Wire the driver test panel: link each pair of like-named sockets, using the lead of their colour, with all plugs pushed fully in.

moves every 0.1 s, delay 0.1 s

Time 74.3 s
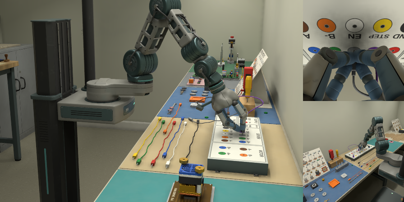C514 R584611601545589491576467557002t500494656i510500658m500514654r485500655e515501636

R503503500504500519500t500522485i464500473m500473481r530500479
R502503499504500519500t500524482i461500468m500474480r535500474
R502503500504500519500m500478483
R504501500504500519500t500524483i462500469m500479484r529500477
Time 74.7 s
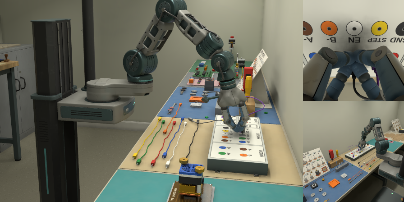C514 R584612601519598496582486555000t500494656i510500657m500507650r489500653e523505634

R504499499503500515500t500515489i472500479m500487491r520500485
R503497499502500509500t500497497i495500493m500503501r502500497
R502496499501500504500t500484501i511500499m500516506r489500503
R501496499t500484502i513500500m500518507r487500504
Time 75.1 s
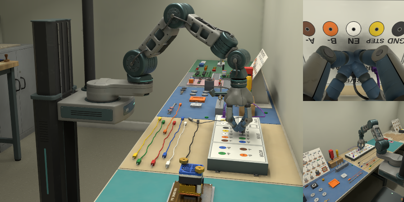C514 R584611601504600500584497555000t500489654i513500656m500509651r487500653e528509633

R502494499500500501500m500520508r489500504
R504492499500500502500m500516506
R509491498500500502500m500512504
R513492497500500502500m500508503
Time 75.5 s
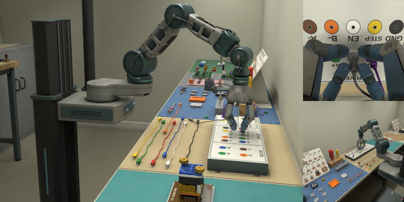C514 R586608601501600500584499555033t500477657i523500657m500528659r477500657e529510633

R510496498m500504501
Rm500501500
Rm500499500
Rt500505500i496500500m500492499r504500500
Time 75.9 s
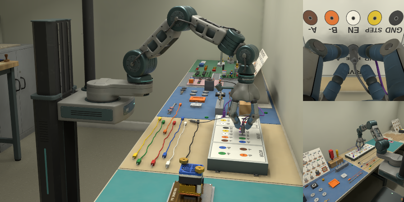C514 R588607600500600500584500555035t500476657i524500657m500531659r476500657e531511632

Rm500491498
Ri496500500m500490498r504500500
Rt500505500i496500500m500492498r505500500
Rt500505500i496500500m500493499
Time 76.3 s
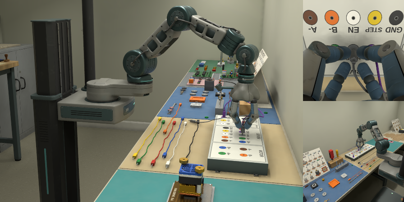C514 R588607600500600500584500555020t500482657i520500657m500521658r481500657e531511632

Rt500505500i496500500m500495500r505500500
Rt500505500i496500500m500496500r505500500
Rt500505500i496500500m500495500r505500500
Rt500505500i496500500m500495500r499500500
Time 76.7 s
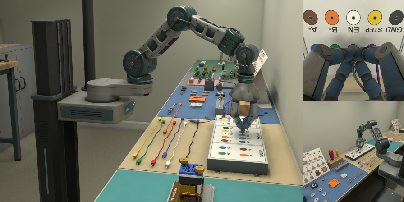C514 R588607600500600500584500555009t500488658i515500657m500516658r485500658e531511632

Rt500499500i496500500m500499500
Rt500499499i495500500m500500499
Ri495500500
Rt500508497i493500496m500490495r509500496
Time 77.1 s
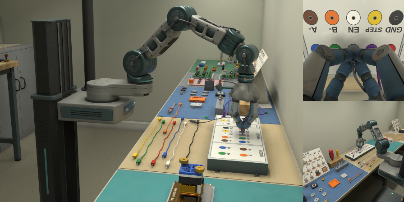C514 R588607600500600500584500555010t500487658i512500658m500516658r483500658e531511632

Rt500518491i479500486m500475486r524500487
Rt500525485i469500475m500464476r535500476
Rt500519488i475500482m500471482r527500482
Rm500473482
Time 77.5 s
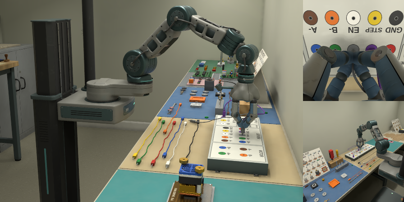C514 R588607600500600500584500555000t500492656i507500655m500511656r488500656e531511632

hold
R500501499
hold
Rt500517489i477500483m500472481r527500482
Rt500520487i473500479m500468477r530500478
R500502500t500520486i472500478m500468476r531500477
Rt500521485m500467475r532500476
R500503500i471500476m500466474r533500475
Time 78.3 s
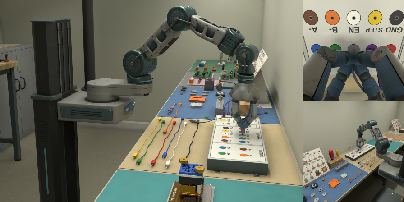C514 R588607600500600500584500555000t500493656i507500654m500511656r488500656e531511632

R500505500t500522485i470500476m500465474r534500474
R500507500t500523484i469500475m500464472r535500473
R500509500
R500512500
